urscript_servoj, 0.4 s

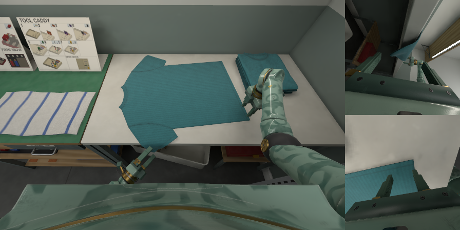R joints 37 11 12 61 143 118 28, 511 -383 853, -1 0 -100, -99 -13 0, 53. L joints -18 -4 5 68 142 -69 -35, 303 102 782, 77 -64 0, 0 0 100, 110. Torso joints 423. Base. Head 0 58. Camera 108 0 1445, 53 0 -85, 0 -100 0
servoj([0.6410, 0.1879, 0.2029, 1.0614, 2.4936, 2.0551, 0.4804]) # right
rq_move(132) # right
servoj([-0.3122, -0.0659, 0.0802, 1.1876, 2.4801, -1.1992, -0.6080]) # left
rq_move(0) # left
set_torso([0.423])
set_base([0.000, 0.000, 0.0000])
set_head([0.0009, 1.0133])

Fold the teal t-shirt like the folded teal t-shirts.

servoj([0.6313, 0.1724, 0.2237, 1.0388, 2.5006, 1.9969, 0.5004]) # right
servoj([-0.2725, -0.0617, 0.0409, 1.1658, 2.4837, -1.1458, -0.6320]) # left
set_base([0.000, 0.000, -0.0002])
